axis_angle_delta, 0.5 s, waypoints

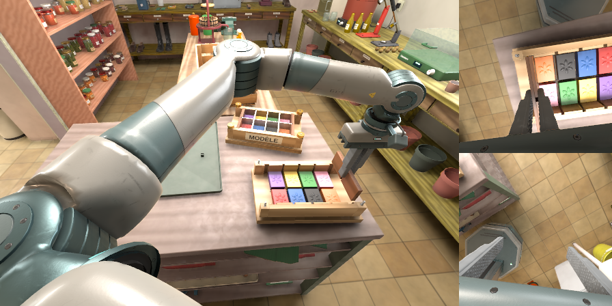R 432 -380 1031, 0 0 -100, 0 -100 0, 128. L 636 -25 961, 0 1 -100, -57 82 1, 11. Base. Head 34 45. Camera 123 44 1426, 58 40 -71, 56 -83 0

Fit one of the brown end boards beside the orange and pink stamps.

right position: 0.0 0.0 0.0; rotation: -0.74 -0.67 0.04 0.1
left position: 0.0 0.0 -1.7; rotation: -0.64 -0.73 -0.25 0.1; gripper: 0.0
base: 0.0 0.0 0.0
